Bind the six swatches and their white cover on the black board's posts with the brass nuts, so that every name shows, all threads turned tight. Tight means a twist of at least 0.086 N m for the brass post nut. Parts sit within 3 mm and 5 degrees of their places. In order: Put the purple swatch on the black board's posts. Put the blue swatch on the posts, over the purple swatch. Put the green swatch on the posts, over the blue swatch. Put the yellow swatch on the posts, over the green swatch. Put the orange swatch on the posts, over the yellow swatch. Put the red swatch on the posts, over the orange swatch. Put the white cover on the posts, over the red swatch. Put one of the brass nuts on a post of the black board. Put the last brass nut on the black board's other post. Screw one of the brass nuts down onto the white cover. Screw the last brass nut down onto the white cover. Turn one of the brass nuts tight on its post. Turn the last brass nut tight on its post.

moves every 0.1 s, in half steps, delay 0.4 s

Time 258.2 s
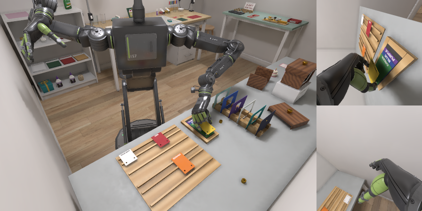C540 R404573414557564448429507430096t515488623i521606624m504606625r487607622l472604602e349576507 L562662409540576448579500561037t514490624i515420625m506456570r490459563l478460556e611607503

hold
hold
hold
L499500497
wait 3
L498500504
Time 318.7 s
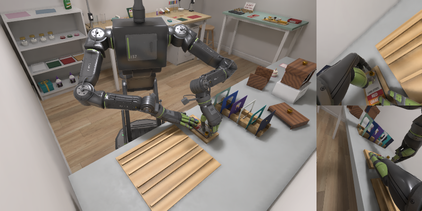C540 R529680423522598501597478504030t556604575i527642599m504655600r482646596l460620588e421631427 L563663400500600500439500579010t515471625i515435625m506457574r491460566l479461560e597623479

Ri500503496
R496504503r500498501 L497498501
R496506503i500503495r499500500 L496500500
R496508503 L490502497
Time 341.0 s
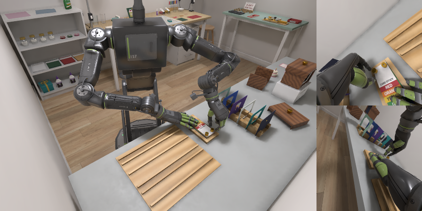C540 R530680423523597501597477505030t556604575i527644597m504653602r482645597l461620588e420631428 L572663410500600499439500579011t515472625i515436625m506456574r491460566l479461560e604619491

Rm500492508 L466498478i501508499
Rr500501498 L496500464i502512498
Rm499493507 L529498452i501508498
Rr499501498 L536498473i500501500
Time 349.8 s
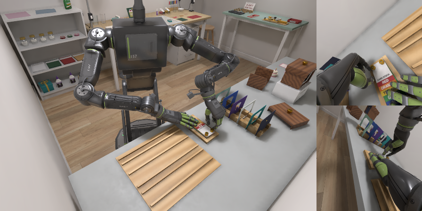C540 R530680423524597500597476505029t556604575i527644597m504653602r482644599l461620589e420631428 L570664411500600500438500579010t513471624i515435625m506456574r491460566l479461560e603620490

Rm500492509r500500499 L530504450
Rr500498503 L534496472i500501500
L524496506i500499500
Rr500498504 L519496521
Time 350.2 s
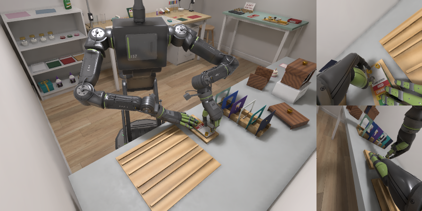C540 R529680423524597501597476504030t556604575i527644597m504653602r482645596l461620589e420631428 L566663407500600499439501579012t515471624i515432626m506456574r491460566l479461560e601621484

L521498520
Rm499492509r501499502 L527498518t493501501
Rr501500501 L526500520
Rm499492508 L509504527t489501501
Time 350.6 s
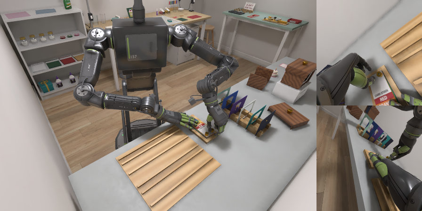C540 R529680423524597501597476505030t556604575i527644597m505654601r482645596l461620589e420631428 L571664401500600500439500579010t517471624i515436625m506456574r491460566l479461560e601621484

Rm499492509 L491508527t487499500
Rm499492508r500497503 L476508512t487500499
Rr500496504 L472498497t497500499
Rm499492508r500497502 L480496495t502500500
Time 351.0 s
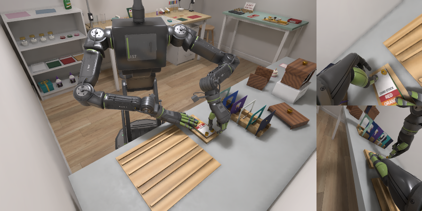C540 R529680423523597501597477504030t556604575i527644597m505655601r482646597l461620588e420631428 L574662403499600499439501579012t526473625i516435625m506456574r491460566l479461560e603619488

Rm500491509r500499500 L492496498
Lt503500500
Rr500499502
Lt501500500
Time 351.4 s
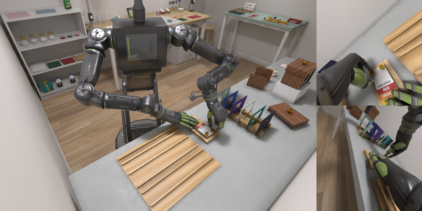C540 R530680423524597501597476505030t556604575i527644597m504654602r482645598l460620588e420631428 L571663406500600500439500579010t510471624i516435625m506456574r491460566l479461560e602621488

hold
Rr500499501
hold
hold
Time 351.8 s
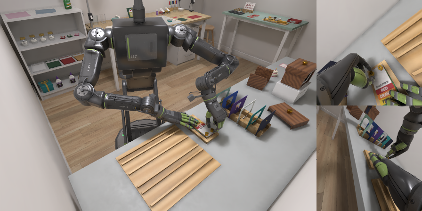C540 R530680423524597501597476505030t556604575i527644597m504653602r482645597l460621588e420631428 L570663406500600500439500579010t515471624i516435625m506456574r491460566l479461560e602621487

Lt500504501i500494502m500500504
Lt500516503i500482503m499495523
Lt500530501i502470501m498472544
Lt500534497i506470498m498449543
Lt500525496i506478496m501450525
Li506489497m502465506
Lm502483500
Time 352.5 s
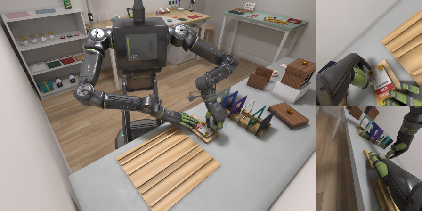C540 R529680423524597501597476505030t556604575i527644597m504653602r482645597l460621588e420631428 L570663406500600500439500579020t515477626i515427627m506457582r491460566l479461560e602621487

hold
hold
L500498500t500495501i500504500m500506500
L503500499500494500500t500489501i500510500m500512500
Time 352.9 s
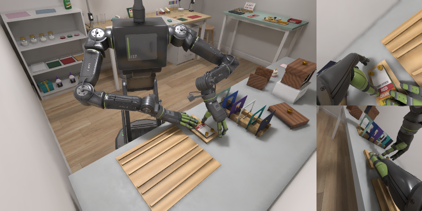C540 R529680423524597501597476505030t556604575i527644597m504653602r482645597l460621588e420631428 L570663406500600500439500579096t515511623i522398625m505402626r491460566l479461560e602621487

L503500499500470500500t500485501m500512500
Rr499499501 L499498502501442498500t500487500m500512500e470516453
L497496501501428498500t500488500i500507499m500512500
L497496501501424498500t500487500i500510500m500512500
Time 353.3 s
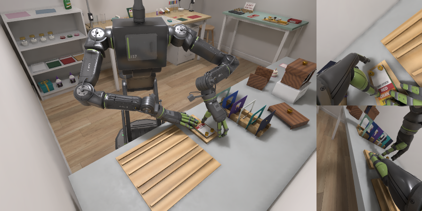C540 R529680423524597501597476505030t556604575i527644597m504653602r482645597l460621588e420631428 L570663406500600500439500579094t515509624i523402627m506398625r491460566l479461560e602621487

Rm499491508 L496498503500430500500t500487500i500511500m500512500e462506447
Rr500499501 L496498503501436498500t500489500i500511500m500512500e482452442
L499496502501452498500t500491500i500511500m500512500e495438453
Rm500490510 L502494501499476497500t500491500i500512500m500511500
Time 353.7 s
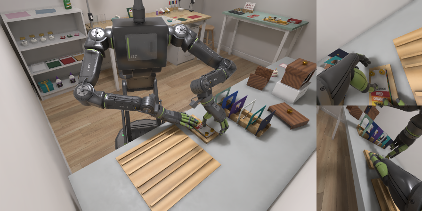C540 R529680423524597501597476505030t556604575i527644597m504653602r482645597l460621588e420631428 L571663406500600500412500547064t515492624i523412626m506414625r491460566l479461560e597624479

Lt500492500i500506500m500505500
Lt500497500i500506500m500504500
L499498502i500502500m500501500
Rm500489511 Lt501497499i500504499m500504499l500500499
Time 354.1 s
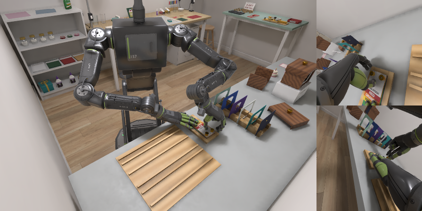C540 R530680423524597501597476505030t556604575i527644597m504653601r482645597l460621588e420631428 L571663406500600500401500510038t515479624i523425626m506428625r491460566l479461560e592618468

Lt501500500i500501500m500501500l500501500
Lt500495499i500503499m500502499r499499500l500500499
Rm500490510 Lt501490498i500505499m500504499r500500498l500500498
Lt500496500i500505500m500504500r500499500l500500501
L500502500m500503501r500500501l500500501e502490496
Rm500490511r500499502 Lt499505501i500503501m500503501e502488496
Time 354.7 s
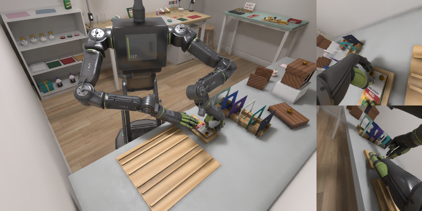C540 R530680423524597501597476505030t556604575i527644597m504653602r482645597l460621588e420631428 L571663406500600500400500508021t515472624i523435625m506436625r491460566l479461559e592618468

L500500500i500504500m500504500
Li500505500m500505500
Rm499491509r500501500 Li500506500m500501500
Rm499490510r500500501 Lt501493499i500503499m500503499r500500499
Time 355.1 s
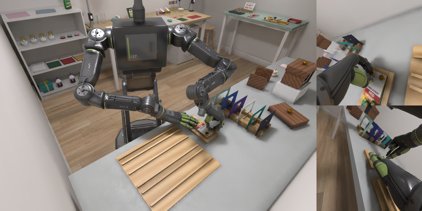C540 R530680423524597501597476505030t556604575i527644597m504653602r482645597l460621588e420631428 L571664406500600500400500508013t516467624i523439625m506440625r490460566l479461559e592617468

Lt501484496i499506497m500506496r500500497l500500498
Rm499491509 Lt502478493i498510495m499510495l501500497
Rr500500499 Li497511495m499509495r500500497
Rm500492508r500499500 L498498499500524500500t501486496i498509497m500507497r500500497l501499497e515484510
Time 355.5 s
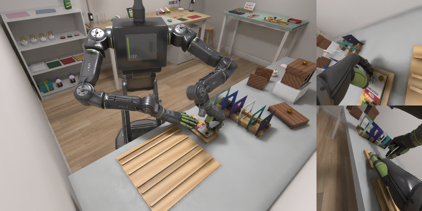C540 R529680423524597501597476505030t556604575i527644597m504653602r482645598l460621588e420631428 L571664406500600500400500508013t515471624i524443626m506443626r490460566l479461559e592616468

Rm500491509r500499501 L500498500500558500500r500500497
L500498500499582502500t501486495r500500497l500500498
Rr500498503 L498498499501590503500t501483494i497511496m500508497r500500497l500500498
Rr500499502 L498500499499590502500t500486495i498509496m500506497l500500498
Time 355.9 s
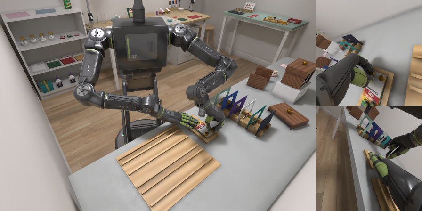C540 R529680423524597501597476505030t556604575i527644597m504653602r482645597l460621588e420631428 L571664406500600500400500508007t516466624i524444625m506445625r490460563l479461557e592616468

L497500496499590502500r500499498l500499498
Rr501500500l500499500 L496500498499590502500t499484495l500499498
Rr500499500 L496498498499590502500t499485495i498508497m500504498r500499499
L494498499499588502500t499483494r499499499l500499499
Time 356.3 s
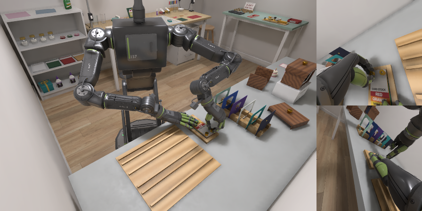C540 R529680423524597501597476504030t556604575i527644597m504653602r482645597l460621588e420631428 L571664406500600500418500557007t516467624i524444626m506445625r490460559l479460554e601611477

Rl499504495 L494500499499586502500t498485495i497509497
Rr500499501 L494498499499568502500t498484495i497511496r500499499
Rr500498502 L494498499497536501500t499482494i497512496r500498499
Lt499480493i497514495m500504499
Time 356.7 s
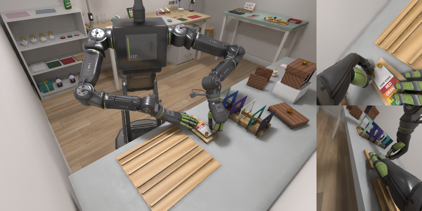C540 R530680423524597501597476504030t556604575i527644597m504653602r483645597l461619590e420631428 L571664405500600501470499595008t517467624i525443625m506446624r490459557l478459552e608607491

Rr500498503 Lt499479492
Rm499491508r500498503
Rr500498502 L493498501t499488496i498508497m500502499
Rr500499501 L493496501t500499500i500501500m500500499
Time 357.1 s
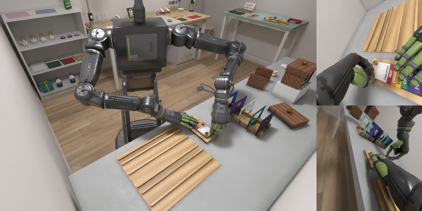C540 R530680423524597501597476505030t556604575i527644597m505653602r482645597l460620589e420631428 L571664405500600500516500599007t517467624i524443626m506448623r490458556l478458551e610605496

Lt500502500i500498500m500498500
L493494501t500504500i500496500m500496500
L494494504502484501500t499505500i500492500m500489501r500501502l500501501
L496496504503450499500t499505500i500494500m500488501r500502503l501502503
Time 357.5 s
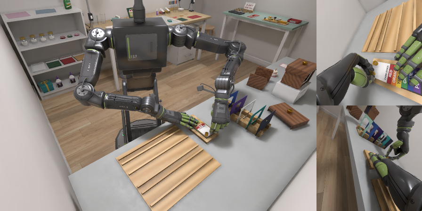C540 R530680423524597501597476505029t556604575i527644597m504653602r482644598l460620588e420631428 L571664405500600499516501599007t517467624i524443626m506448624r490457556l478458551e610604496

L498498504501420498500t499500500i499497500r500502507l501502505
Rm500491509 L500498500499410497500t499498500m500497500l500500504
L500496500499408497500r500500503l500500502
Rm500491510 L500496500499408497500m500501500r500500502l500500502e471522438
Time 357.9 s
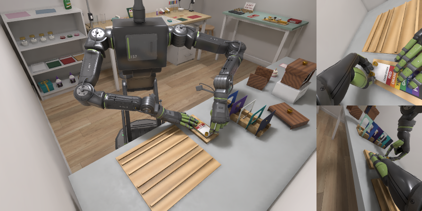C540 R529680423524597501597476505030t556604575i527644597m504653602r482645597l460620588e420631428 L571663405500600500507500600019t516472624i525436626m506440624r490458557l478459552e610605496

L499498502499410497500r500500502
Rm500490511 L499498502501410498500r500500502l500500502
Rm500490510 L498498504501408498500r500500502
L498498504501408498500e449516432
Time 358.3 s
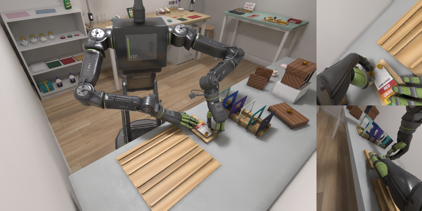C540 R530680423524597501597476505030t556604575i527644597m504653601r482645597l460620588e420631428 L571663406499600500446500584022t515471624i524435626m506434625r490459563l478460556e606609488

L498498504504426497500l501500501e461496444
L499496502504460497500
Rm499491509
L499498502500500500500l500501501
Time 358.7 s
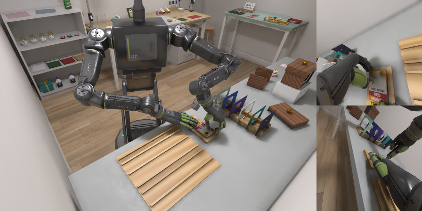C540 R529680423524597501597476505030t556604575i527644597m505653602r482645598l460620588e420631428 L571664406499600499406499533021t515471624i524435626m506435625r490459565l478460558e598615474

hold
hold
hold
hold
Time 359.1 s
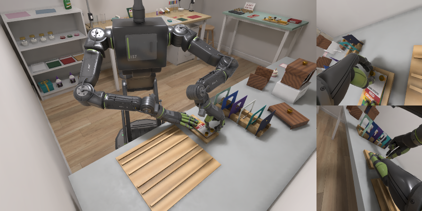C540 R530680423524597501597476505030t556604575i527644597m504653602r482645598l460620588e420631428 L571663406500600500400500507021t515471624i524435626m506435625r490459566l479460559e593614467

hold
Rr500500501 L498498499
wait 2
Rr501500500 L499498502
Rr500499501 Lt500496500i500506499m500504500
Rr500499501 L499500502
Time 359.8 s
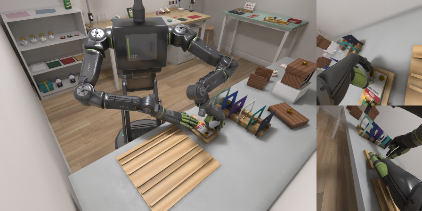C540 R529680423524597501597476505030t556604575i527644597m504653602r482645597l460621588e420631428 L571664406500600500400500508021t515471624i524435626m506435625r490459566l478461560e593614467

Rr500500499 L498504499t500496500i500506500m500504500e500490496
Lt499496500i500504500m500504500
Rm500492508 Lt500501500i500499500m500504500
Lt500501500m500504500
Lt501497499i500502499m500500499
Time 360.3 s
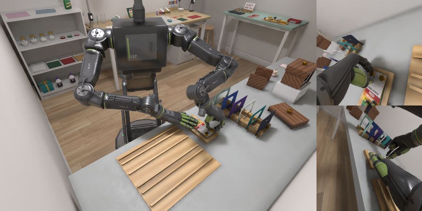C540 R530680423524597501597476505030t556604575i527644597m504653602r482645598l460621588e420631428 L571664406500600500400500508015t516469624i524440625m506438625r490459566l478461560e593614467

Rr500501498 Lt501489497i499507498m500503498r500500498l500499498
Rr500501498 Lt501488497m500504498r500500497l501500497
Rr500501497 Lt501488497i499506499r500500497l501499497
Rr500501497 L499498502500504500500t501487496i499507498m500506498r500500497l501499497
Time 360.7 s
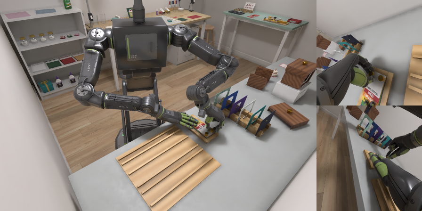C540 R530680423524597500597476505030t556604575i527644597m504653602r483644598l460621588e420631428 L571664405500600500400500508013t515468625i524440625m506442625r490459566l478461560e593613467

Rr499502496 L500498500500528500500t502485495i498508497m499507497r500500497e519484516
Rr499502495 L500498500500558500500t502485495i498508497r500500497l500500498
Rr499503494 L500498500499576502500t502483494r500500497l500500498
Rr500502495 L500498500499580502500t501481493i498509497m500506497l500500498
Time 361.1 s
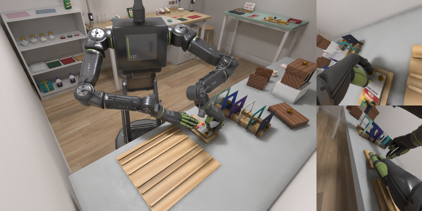C540 R529680423524597500597476505030t556604575i527644597m505653602r483644598l460621588e420631428 L571664405500600500400500508009t515466624i524442625m506442625r490459563l479461557e593613467

Rr500499501 L501498498499580502500t499480492i498510496m500506497r500499497l500499498
Rr500499503 L499498497499578502500t497479492i498511496l500499498
L499498497499580502500
Rr500498503 L499498497499580502500t496479492r499499499l500499499
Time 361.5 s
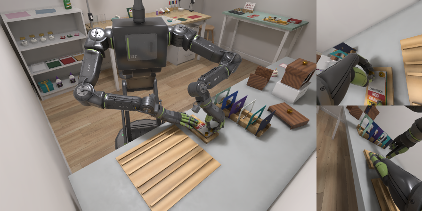C540 R529680423524597501597476505030t556604575i527644597m504654601r482646595l460621588e420631428 L571664405500600501409500543007t517466624i523443625m505444624r490459560l479460554e598610473

L497498496497580501500
L497498496497576501500
L497498496499550502500t494478491m501504498r500499499
Rl500499500 L497498496499520502500
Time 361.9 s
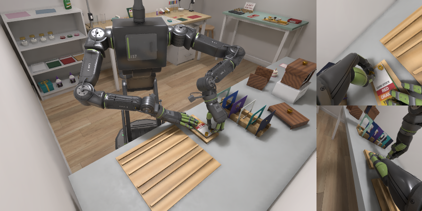C540 R529680423524597501597476504030t556604575i527644597m504654601r482647595l460621588e420631428 L571664405500600501448499585006t519465624i523443625m505445624r490459557l478459552e606606486

hold
Rm500491509r501499501l500503497 Lt492478491m500503498
Lt496483494i499509497m500502499
L497496496t497493498i500504499m500501500
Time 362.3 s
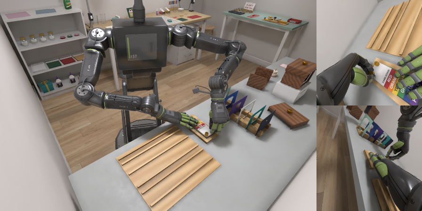C540 R530680423524597501597476504030t556604575i527644597m504654602r482645597l460621588e420631428 L571664405500600500495500600006t519465624i523443625m505446624r490458556l478458551e609604494

Rl500500499 Lt500501500i500499500m500499500
Rr500499502l500500499 L497496496t500503500i499497500m500497500
Rl500499500 Lt499504500i500495500m500494500
Rl499502497 Lt497504500i500494500m501491501r500501502l500500502
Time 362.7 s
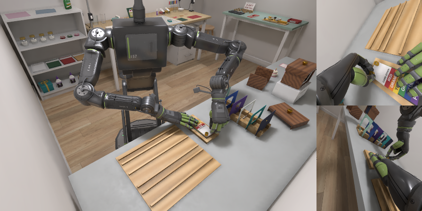C540 R529680423524597501597476504030t556604575i527644597m504653602r482645597l461621587e420631428 L571664405500600500497500600006t520465624i523443625m505446624r490457556l478458551e610603494

Rm499491510r500500501l499503496 Lt495503500r500502506l501502505
Lr500501504l500501503
Ll501502505
Rm499492509 Lt499499500r500500502
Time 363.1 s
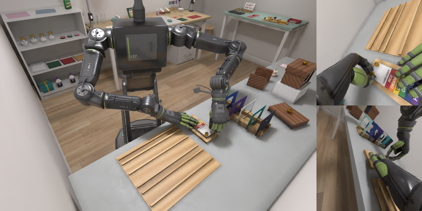C540 R529680423524597501597476504030t556604575i527644597m505653602r483645597l461620589e420631428 L571664405500600500498500600012t520469625i523441625m505444624r490457556l478458551e609603494

Rm499493508r500499501
Rm499492508r499500500 Lr500500502l500500502
Rm499491509r499499501 Lr500500502
Rm499492508r499500499 L499498502r500500502
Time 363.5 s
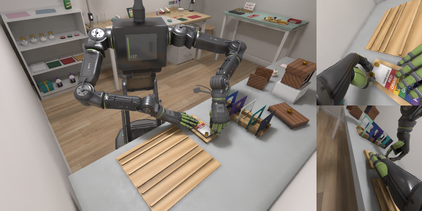C540 R529680423524597501597476505030t556604575i527644597m505654602r483645598l461620588e420631428 L571664405500600500497500600022t516473625i523435625m506436625r490459561l478460556e609603494

Rm499493507r500500499 Lr500500502
hold
Rm500493507r500500498 Lr500501501
Rm500492507r500500498 L497492501r500501501
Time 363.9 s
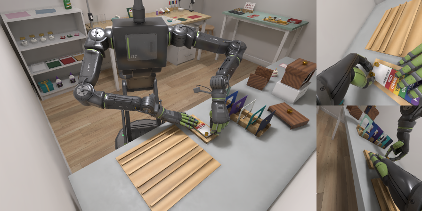C540 R529680423524597501597476505030t556604575i527644597m504653602r482645598l461621588e420631428 L571664405500600500497500600021t515472625i523435625m506436625r490459563l478461559e609603494

Rr500500497 L496478500
Rr500501496 L483472494e497488485
Rm500491509r500502495 L461480480
Rr500501498 L450494475
Rr500501501 L463510481
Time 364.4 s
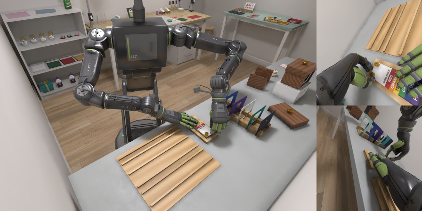C540 R530680423524597500597476505030t556604575i527644597m504653602r482645598l461621588e420631428 L571663405500600500497500600021t515472625i523435625m506436625r490460566l478461559e610603494

L482516491
Rr500498504
Rm499490510r500498503 L499500502
hold
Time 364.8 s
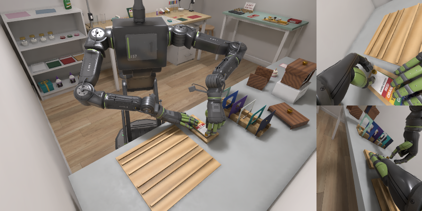C540 R529680423523597501597477504030t556604575i527644597m505654601r482646594l461621588e420631428 L563660401499600500497500600021t515472625i523435625m506436625r490460566l478461559e608603488

Rm499490511
hold
Rr500498501
Rm499491510
